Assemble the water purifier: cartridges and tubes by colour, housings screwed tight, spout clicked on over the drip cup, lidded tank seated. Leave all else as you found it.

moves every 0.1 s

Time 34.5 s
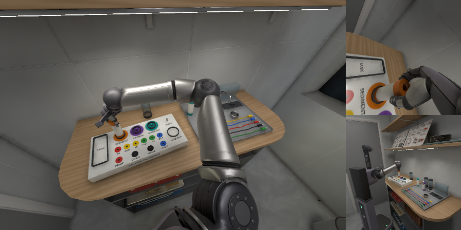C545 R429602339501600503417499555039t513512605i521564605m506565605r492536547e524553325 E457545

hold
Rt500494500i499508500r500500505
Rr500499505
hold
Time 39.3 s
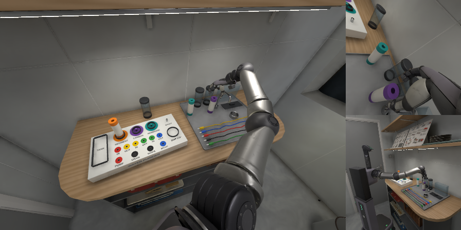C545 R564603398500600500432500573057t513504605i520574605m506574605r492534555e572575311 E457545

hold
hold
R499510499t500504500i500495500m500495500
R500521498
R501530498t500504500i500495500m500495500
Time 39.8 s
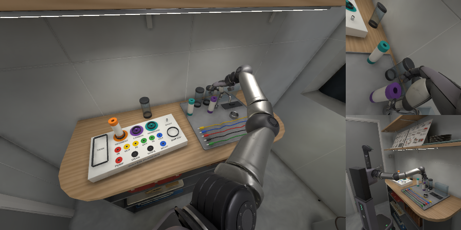C545 R564607397501600500432500573050t513507605i520570605m506570605r492534555e573576310 E457545

R501529498t500504500i500495500m500495500
R500520499t500504500i500495500m500495500
Rt500504500i500495500m500495500
R499503499t500504500i500495500m500495500
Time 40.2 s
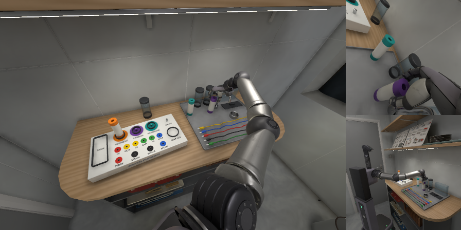C545 R565613397500600500431500573040t513512605i520564605m506565605r492534555e574578309 E457545

Rt500504500i500495500m500495500
Rt500504500i500495500m500494500
Rt500504500i500495500m500494500
Rt500501500i500499500m500499500
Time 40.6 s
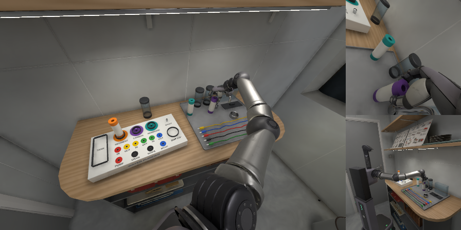C545 R565613397500600500431500573033t513513605i520560606m506560606r492534555e574578309 E457545

Rt500510498i500497499m500497498r500500499
Rt501518496i499494498m499493497r500500497
Rt501523494i499490497m499490496
R498493498t501521495
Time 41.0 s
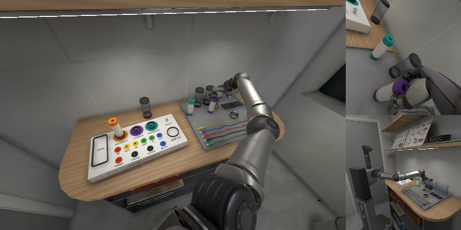C545 R565613397500600500431500573031t513517604i520560605m505560605r492534552e574578309 E457545

R496482497t501521495i499489498m500488496r500500498
R486475490499499500500t501518496i499490498m500490497r500500498
R470472479499498500500t501515497i499492499m500491498r500500498
R454474468500497500500t501516496i499492498r500500498e516517482
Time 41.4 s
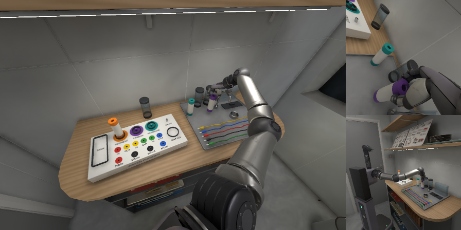C545 R559606394500600499431501572031t513516604i520559605m505560605r492534550e575579308 E457545

R443476460500496500500t502518496i499491498m500490497r500500498
R438477455500496500500t502521495i498490497m500489496r500500498
R435478454500496500500i498489498r500501498
R434479454500496501500i498489497m500489496
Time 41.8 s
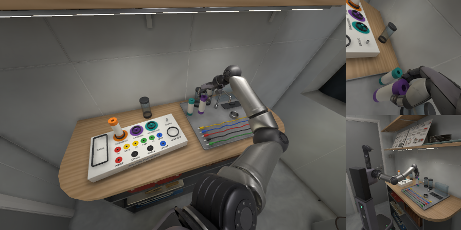C545 R540599381501600500428500569030t513516604i520559605m505559605r492535548e579584302 E457545

R433480455500495501500t501522494
R431482456499495501500
R429484459499495500500r499501499
R427486462499496500500
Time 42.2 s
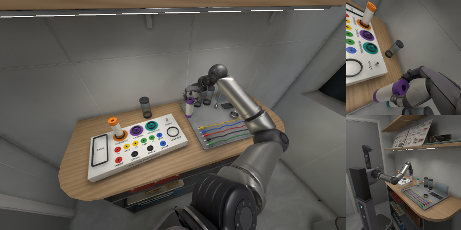C545 R519593368500600500425500566030t513516604i520559605m505559605r491536547e579584302 E457545

R426489465499496500500
R425491469499496500500
R423493472500495501500
R422495476500495501500
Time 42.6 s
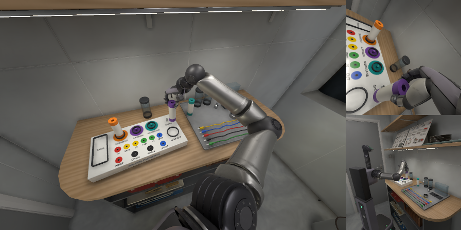C545 R495591358501600500422500562030t513516604i520559605m505559605r491536546e574577309 E457545

R421498478500495501500
R421499480500496500500
R421500481500496500500
R423501482500496500500
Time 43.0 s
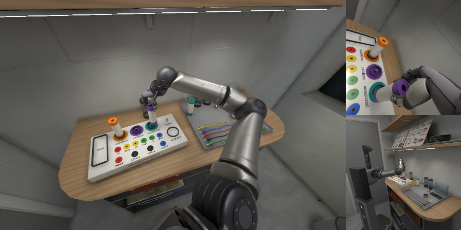C545 R470590352501600500419501558030t513516604i520559605m505559605r491536546e561565318 E457545

R428503483500496501500
R440506486500497501500
R457510490500498501500
R474511493
